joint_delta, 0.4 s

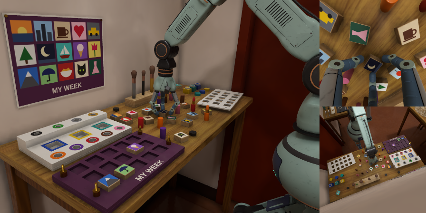R joints 7 30 100 2 40 -8, 483 -65 23, 0 0 -100, 100 -1 0, 49, tips 0 -32 146, 29 16 147, -28 16 147. Torso joints 192. Base. Camera 116 808 370, 38 -86 -33, -91 -42 4

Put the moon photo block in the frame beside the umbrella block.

R500500500500500500485t500508500i491495499m508495499
